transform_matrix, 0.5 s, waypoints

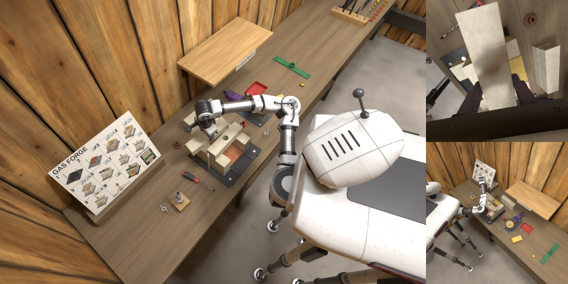R 641 -201 253, 3 -16 -99, 86 -49 10, 56. Base. Camera 370 415 1252, 19 -50 -85, -94 -34 -1
matrix: 0.504 0.864 0.026 0.641 0.855 -0.494 -0.156 -0.201 -0.122 0.101 -0.987 0.253; gripper: 0.056
base: 0.000 0.000 0.000

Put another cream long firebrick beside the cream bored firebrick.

matrix: 0.360 0.933 0.016 0.643 0.933 -0.359 -0.029 -0.280 -0.022 0.025 -0.999 0.222; gripper: 0.043
